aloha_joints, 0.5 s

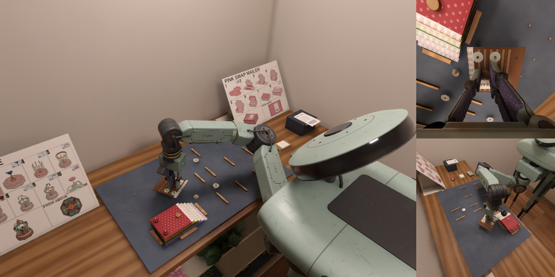R joints 39 108 -68 106 -67 105 -43, 642 130 903, 1 0 -100, 90 43 0, 15. Torso joints 500. Base. Camera -26 522 1685, 62 -51 -60, -64 -77 1
[0.683, 1.879, -1.184, 1.842, -1.164, 1.840, -0.744, 0.13, 0.500, 0.000, 0.000, 0.000]

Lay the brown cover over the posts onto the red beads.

[0.673, 1.888, -1.130, 1.913, -1.114, 1.852, -1.006, 0.06, 0.501, 0.000, 0.000, 0.000]
